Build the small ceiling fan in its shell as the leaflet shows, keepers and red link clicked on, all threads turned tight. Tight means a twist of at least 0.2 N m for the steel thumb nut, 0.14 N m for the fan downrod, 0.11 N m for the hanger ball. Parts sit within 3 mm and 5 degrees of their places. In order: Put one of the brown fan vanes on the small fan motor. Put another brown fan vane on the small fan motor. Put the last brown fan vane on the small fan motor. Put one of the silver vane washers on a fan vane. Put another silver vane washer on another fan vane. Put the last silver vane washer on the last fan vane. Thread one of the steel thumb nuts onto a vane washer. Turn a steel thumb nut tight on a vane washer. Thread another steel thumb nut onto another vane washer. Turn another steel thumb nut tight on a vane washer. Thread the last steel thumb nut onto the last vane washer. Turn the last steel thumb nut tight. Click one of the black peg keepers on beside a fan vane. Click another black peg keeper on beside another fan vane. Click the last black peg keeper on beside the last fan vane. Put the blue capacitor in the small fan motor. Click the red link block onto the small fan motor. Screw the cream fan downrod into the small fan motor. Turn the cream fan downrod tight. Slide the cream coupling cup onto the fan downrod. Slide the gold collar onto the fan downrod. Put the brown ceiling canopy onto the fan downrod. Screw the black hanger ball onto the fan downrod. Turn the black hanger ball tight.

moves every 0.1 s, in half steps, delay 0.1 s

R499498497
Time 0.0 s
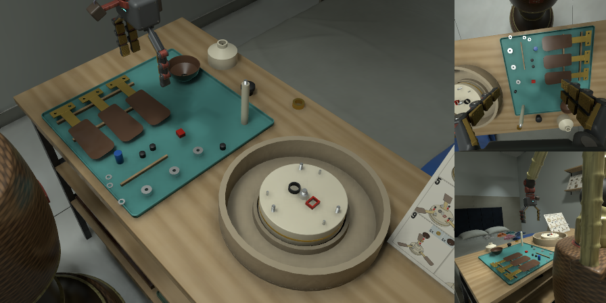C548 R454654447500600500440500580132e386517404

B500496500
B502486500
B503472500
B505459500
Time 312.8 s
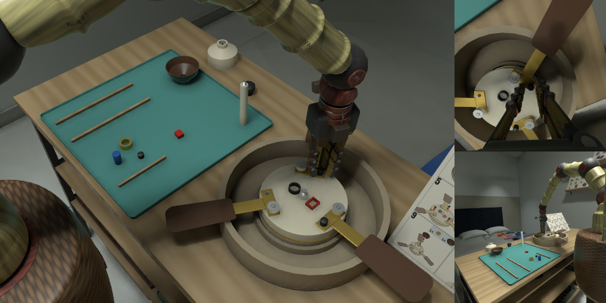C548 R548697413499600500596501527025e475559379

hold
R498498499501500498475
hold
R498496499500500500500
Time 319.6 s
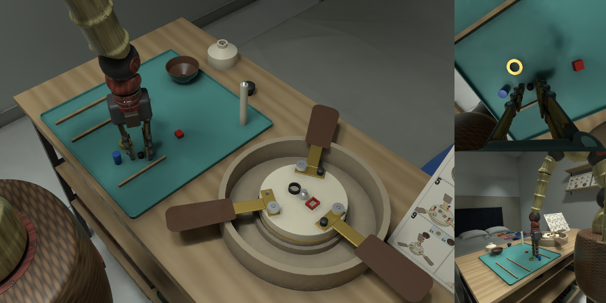C548 R441714441500600500596500527028e424547404

R499498497500500500472
hold
hold
hold
hold
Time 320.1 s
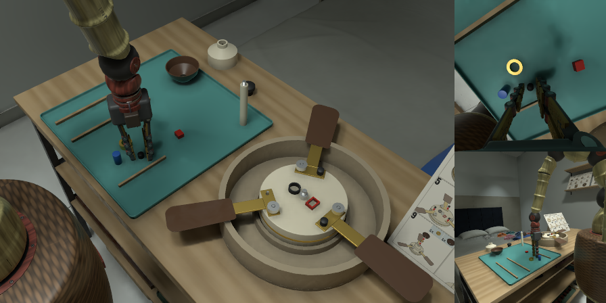C548 R441714441500600499596500527028e424547404

hold
hold
hold
hold
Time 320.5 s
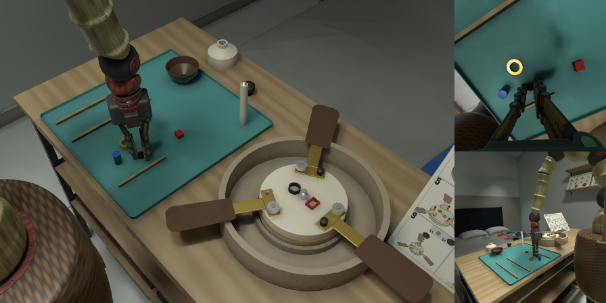C548 R441714441500600499596500527014e424547404

hold
hold
hold
R502474496
R508450492
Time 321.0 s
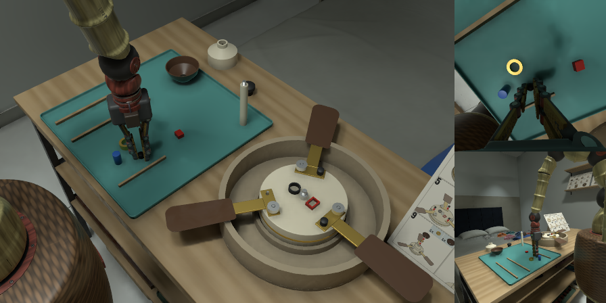C548 R441714441500600499596500527013e424547404

R534426478
R563424462
R592442449
R610468439
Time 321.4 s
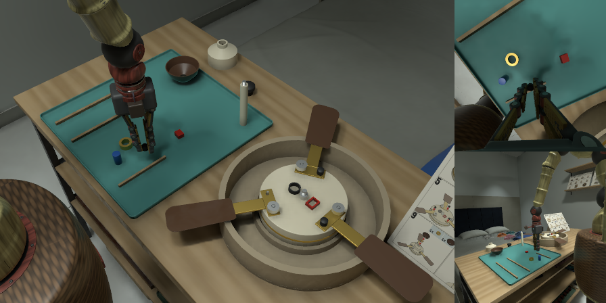C548 R447701437500600500596500527013e424538395

R616482435
R616484435499500497500
R614484434
R615482433
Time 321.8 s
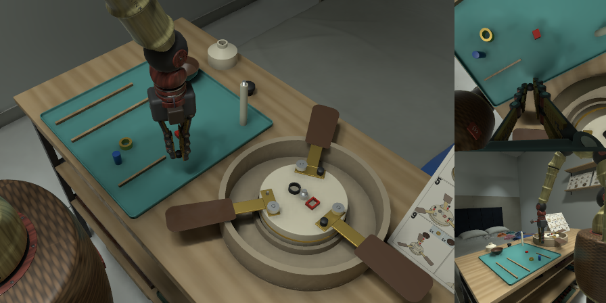C548 R470697425499600501596501527013e435536385

R617482433
R619482434
R616484435
R613484436
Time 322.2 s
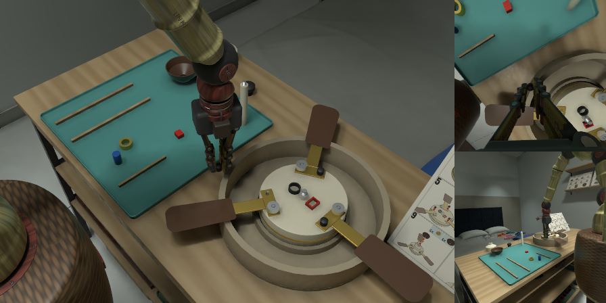C548 R494693412499600501596501527013e445537377

R600486441
R585490452
R552506471
R522520486
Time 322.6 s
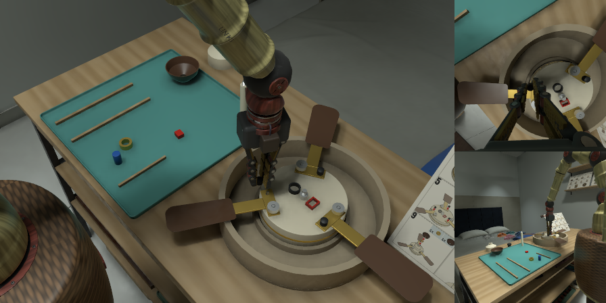C548 R515691400499600501596501527013e455540371

R503516497
hold
hold
hold
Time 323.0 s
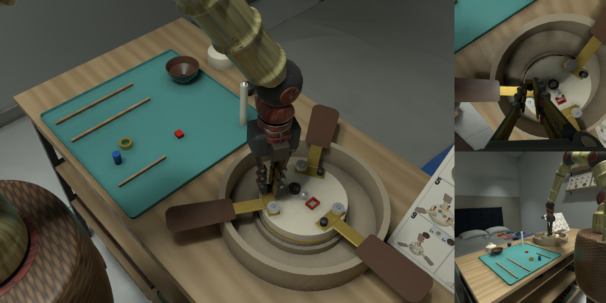C548 R518694399500600500596500527013e458542371

hold
hold
hold
R497498497
R497500497
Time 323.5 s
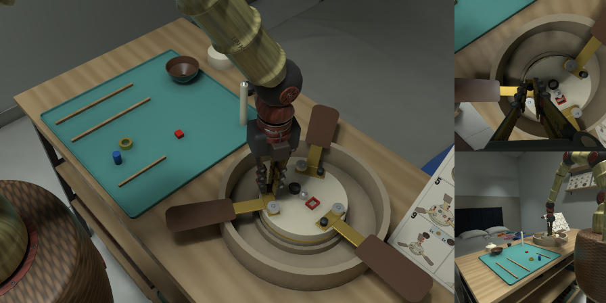C548 R518694399500600500596500527013e458542371

R497502497
R498502499
R498504499
R498506499
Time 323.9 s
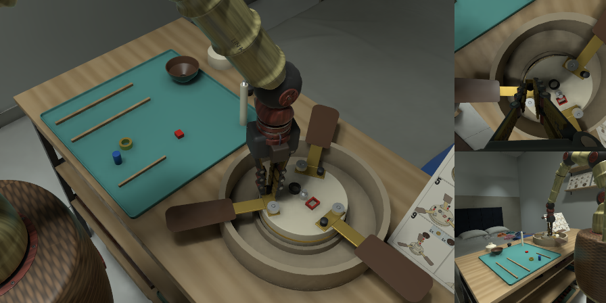C548 R518695399500600500596500527013e458543371

R498508499
R498508499
R498506499
hold
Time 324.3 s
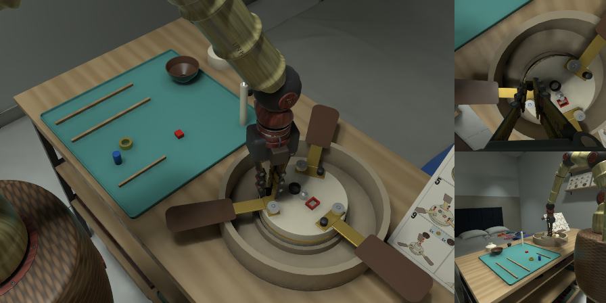C548 R517697399500600500596500527013e459544372

hold
R499500497500500500511
hold
hold
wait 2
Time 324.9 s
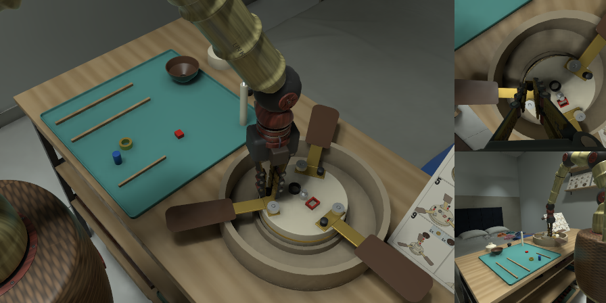C548 R518697399500600500596500527014e459544372

R498496499
hold
hold
hold
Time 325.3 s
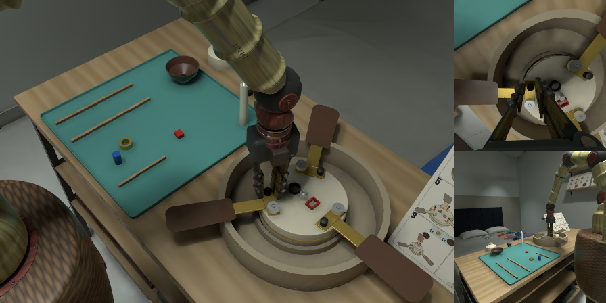C548 R518697399500600500596500527025e459544372

hold
R498488499
R498478499
R498476499
R498480499
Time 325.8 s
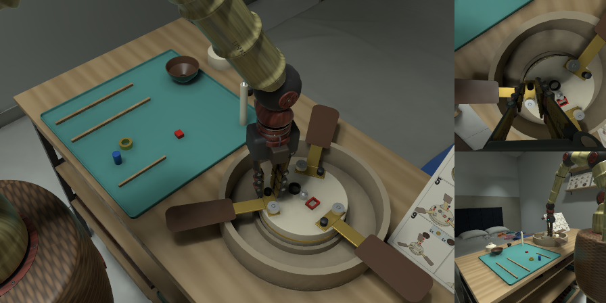C548 R518696399500600500596500527025e458543372

hold
hold
R499498497
hold
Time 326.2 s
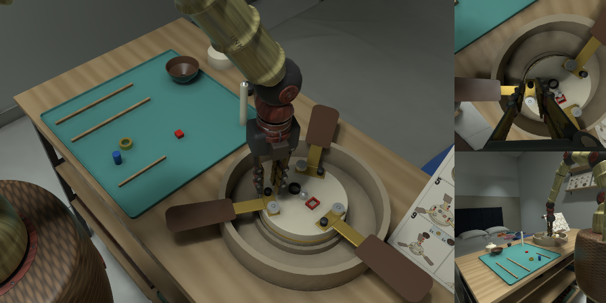C548 R517693399500600500596500527025e457542371

hold
R498496499
hold
R497496501
hold
R496496498
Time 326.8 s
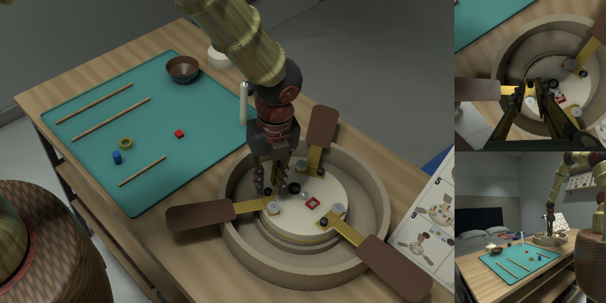C548 R518693399500600500596500527025e457542371

hold
hold
R498498499500500500475
hold
hold
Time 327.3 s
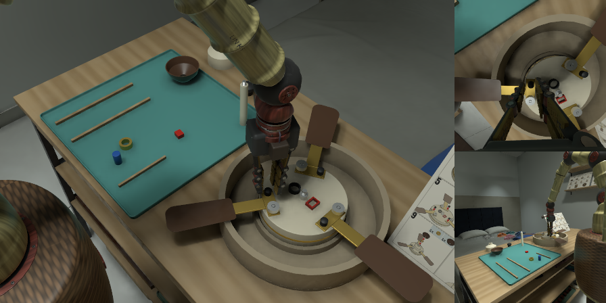C548 R517693399500600500596500527025e457542371

hold
hold
hold
hold
hold
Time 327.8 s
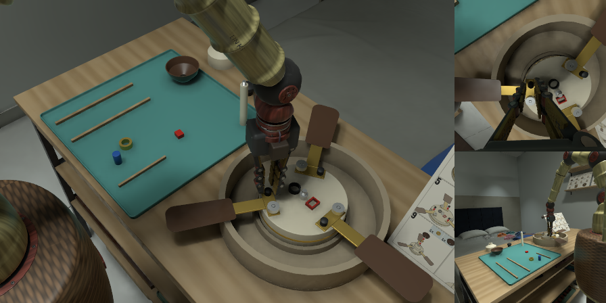C548 R517693399500600500596500527015e457542371

hold
hold
R501498498
R504498500
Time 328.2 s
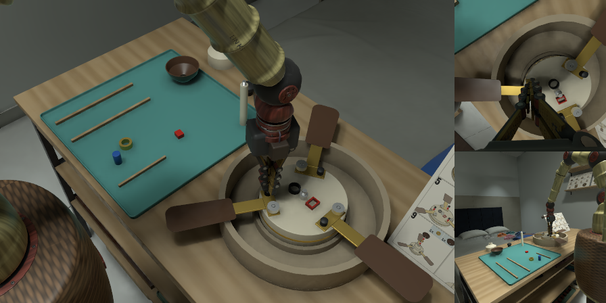C548 R517693399500600500596500527000e457542371

R506504501
R504510502
R500514500
R498514499
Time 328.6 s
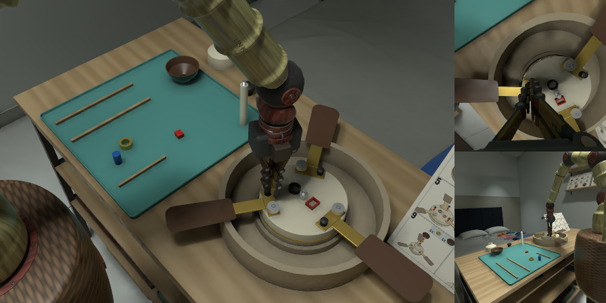C548 R518695399500600500596500527000e459543372

R496522498
R496528498
R496530498
hold
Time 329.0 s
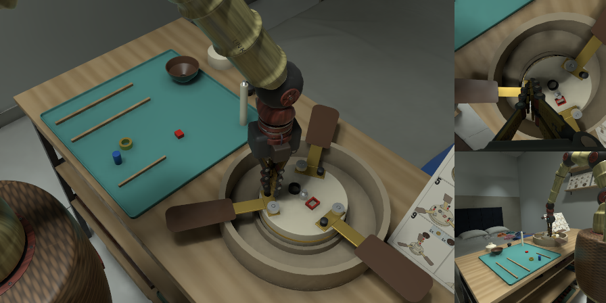C548 R518695399500600500596500527000e459544372

hold
hold
hold
hold
R497516497
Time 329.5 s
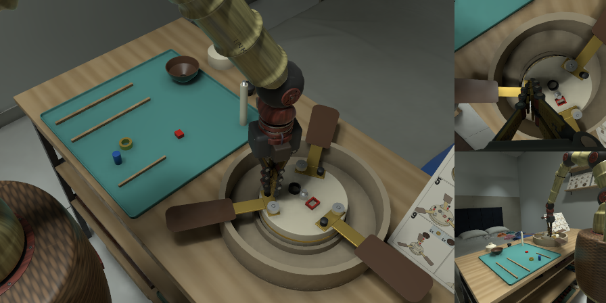C548 R518695399500600500596500527000e460544372

R497502497
R496492498
R496486498
R497486497
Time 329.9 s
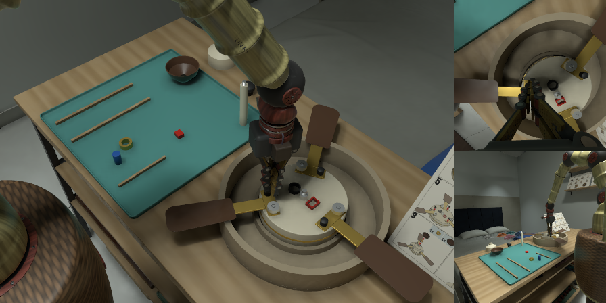C548 R519695399499600500596501527000e459543372

hold
hold
R498496499
R498496499500500500525
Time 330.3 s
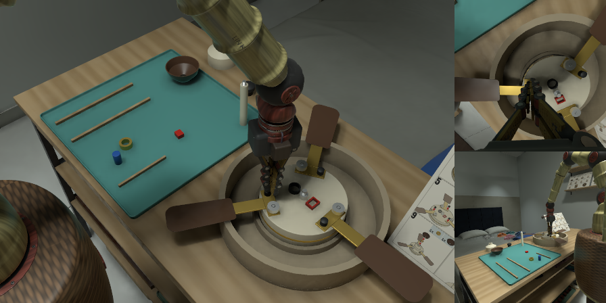C548 R518694399500600500596500527000e458542371

hold
R498496499
hold
hold
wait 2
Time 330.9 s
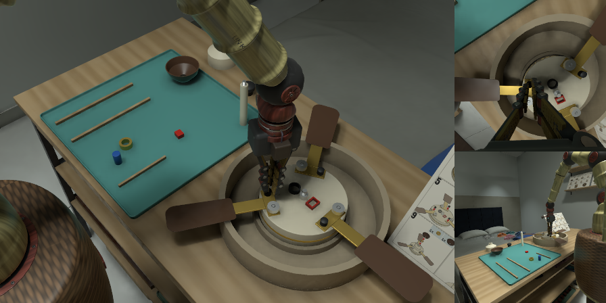C548 R518693399500600500596500527010e458542371

hold
R498498499
R495504498
R493512497
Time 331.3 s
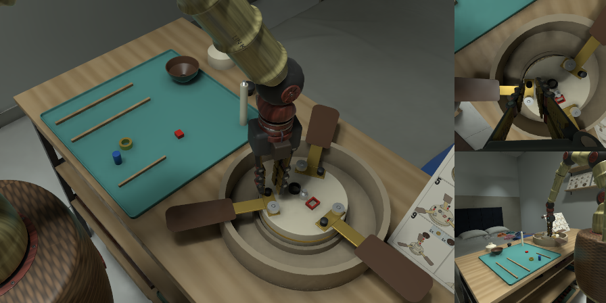C548 R518694399500600500596500527025e458542371

R493516497
R496514498
hold
R498500499
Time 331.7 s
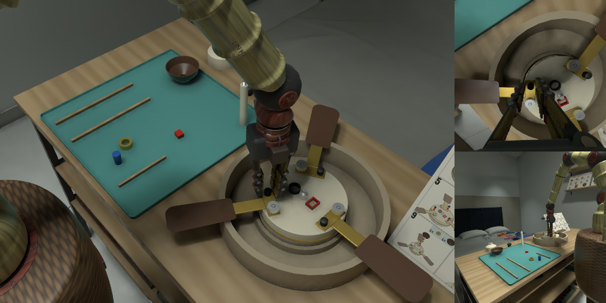C548 R517697399500600500596500527025e459544372

hold
hold
R498498499500500500475
hold
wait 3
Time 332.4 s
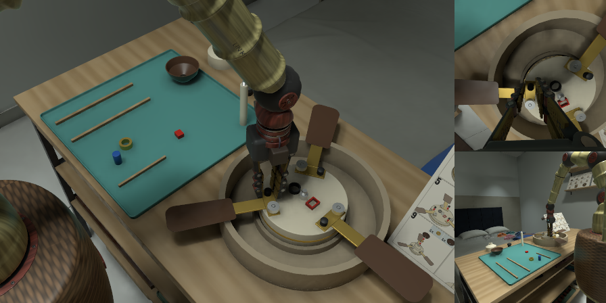C548 R517697399500600500596500527025e459544372

hold
hold
hold
hold
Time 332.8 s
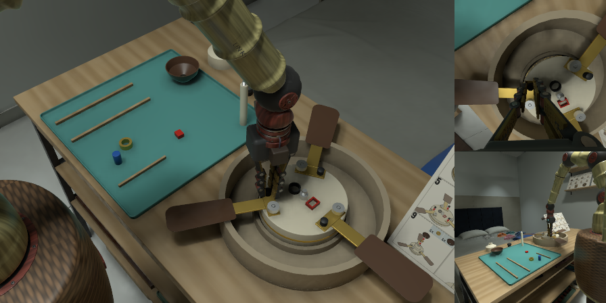C548 R517697399500600500596500527014e459544372

hold
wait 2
R496494498
hold
hold
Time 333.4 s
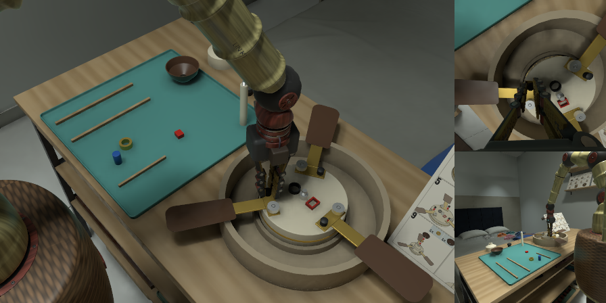C548 R517697399500600500596500527013e459544372

R496492498
hold
hold
hold
R498492499500500500511
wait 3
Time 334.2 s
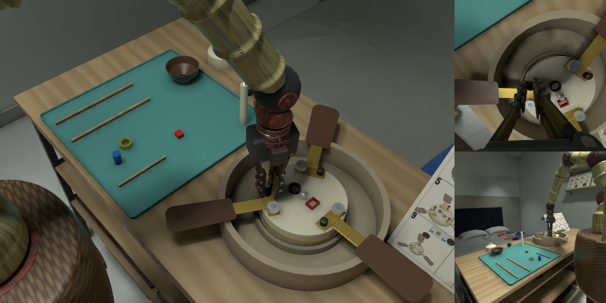C548 R517697399500600500596500527013e459544372

R498494499
hold
hold
hold
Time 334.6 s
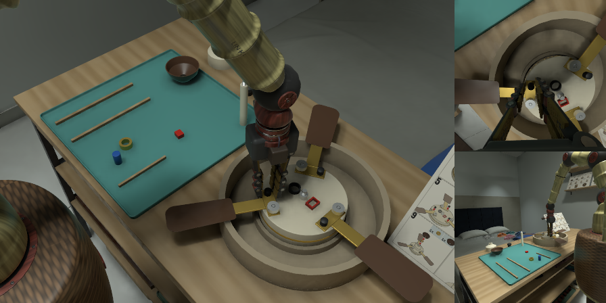C548 R517697399500600500596500527025e459544372

hold
hold
R496472500500500500506
R485450504
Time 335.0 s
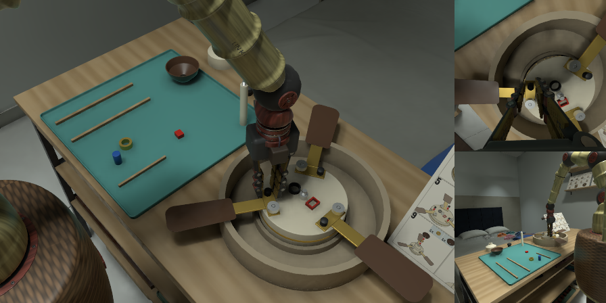C548 R517696399500600500596500527025e459544372

R445454520500494500500
R401480537500490500500
R375500550500488500500
R369508554500486500500
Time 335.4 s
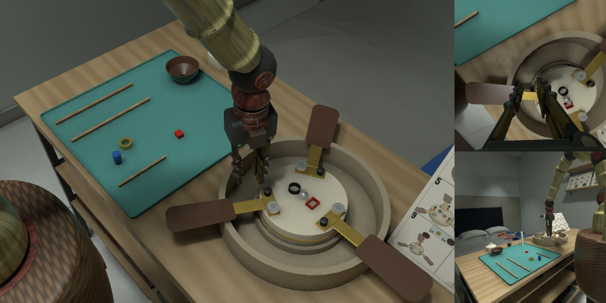C548 R504690404500600500595500531031e450537372

R367514553501486503500
R368514551501486503500
R370512552502486501500
R370512552502486501500
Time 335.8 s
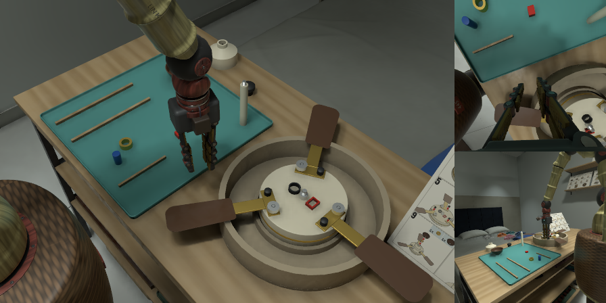C548 R477693415501600499591500540031e437534378

R368512551501486503500
R368512551501486503500
R368512551501486503500
R373512551503486503500
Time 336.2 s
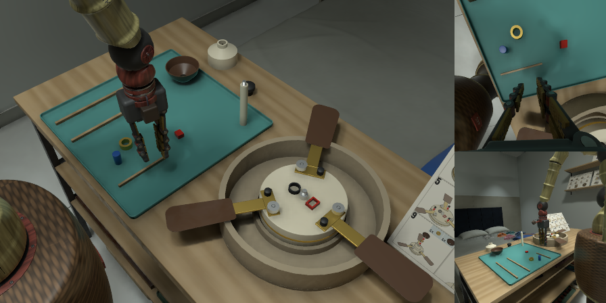C548 R450696426501600499587499549031e424533385

R384512545503488503500
R402512538503490503500
R437518525501492503500
R469524510
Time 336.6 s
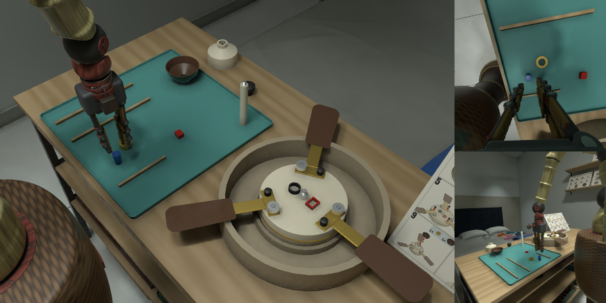C548 R428699436501600500582499557031e413534392

R493518501
R500504500
hold
hold
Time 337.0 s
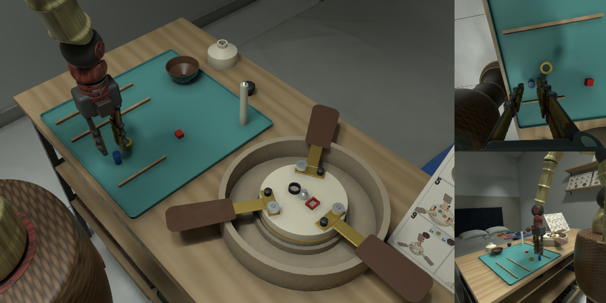C548 R426702436500600500582500557031e412537396

hold
hold
hold
hold
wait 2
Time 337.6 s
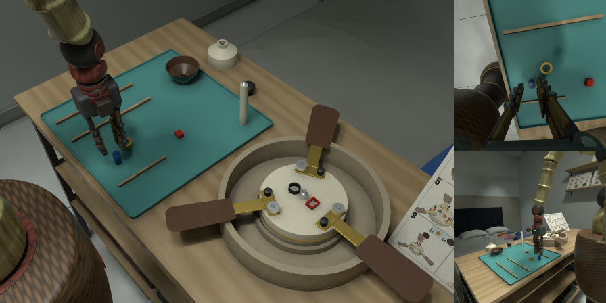C548 R426702437500600500582500557031e412537396

R502498496
hold
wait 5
R504504495
R509512495
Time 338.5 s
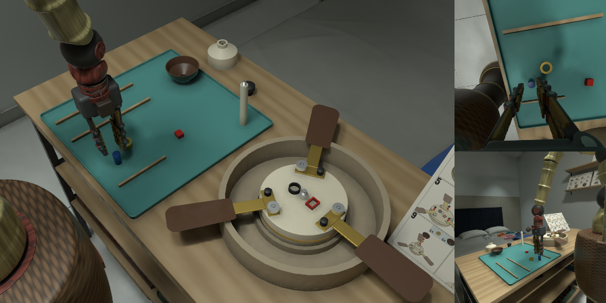C548 R426702436500600500582500557031e413537396

R506524496
R501530498
R499530497
R499522497
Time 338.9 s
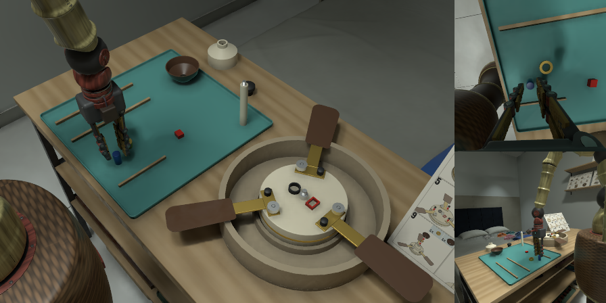C548 R428707436500600500582500557031e414540399

R500510496
hold
hold
R501498498
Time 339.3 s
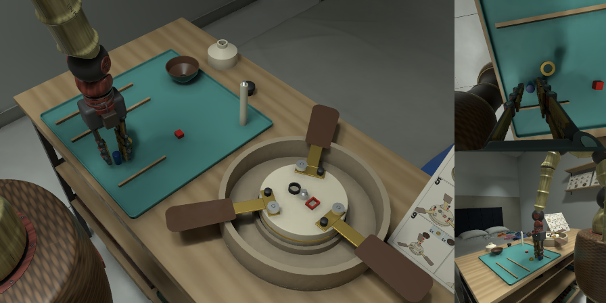C548 R427710436500600500582500557031e415542401

R500498500500500500469
hold
hold
hold
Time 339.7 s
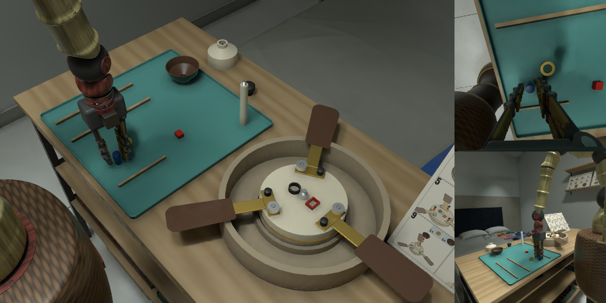C548 R428710436500600500582500557030e415543401

hold
hold
hold
hold
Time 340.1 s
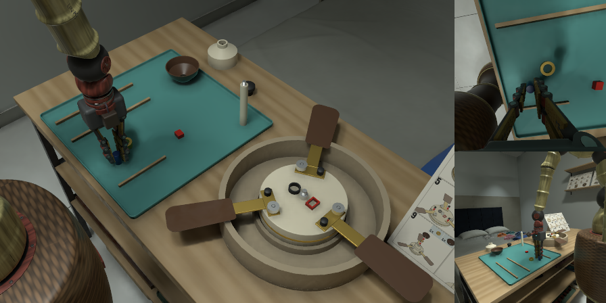C548 R428710436500600500582500557018e415543401

hold
hold
R502472496
R512446492
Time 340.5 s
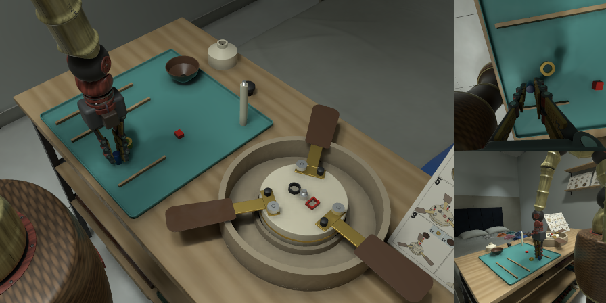C548 R428710436500600500582500557018e415543401

R545426483502498501500
R581426470
R613446462500496500500
R628472458498494499500
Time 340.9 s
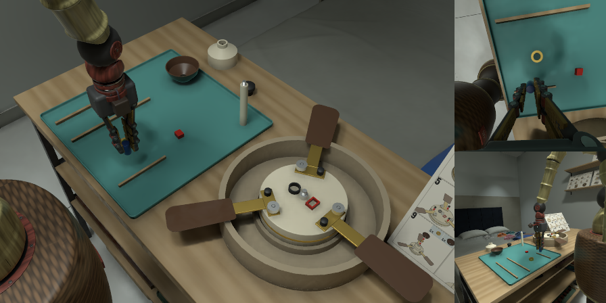C548 R439696432499600501581500558018e417534391

R634488454496494498500
R636488455497494497500
R635486452499494497500
R635484452499494497500
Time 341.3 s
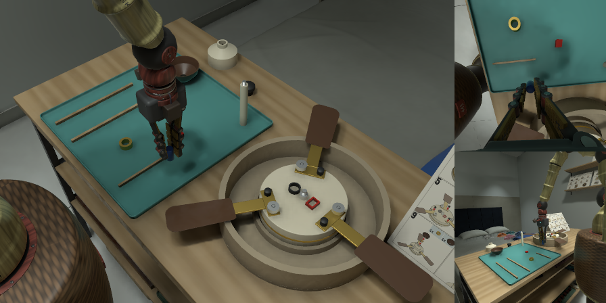C548 R466694424499600500579501562018e430533384

R635484452499494497500
R636486455499494497500
R636488455499494497500
R636486455499494497500
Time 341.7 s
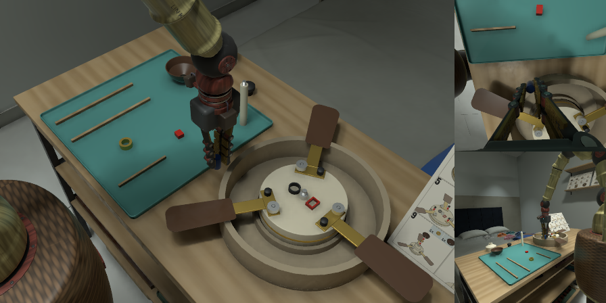C548 R494691415499600501576501565018e443536378

R634486454499494497500
R632486453499494497500
R621488457499494497500
R601492464
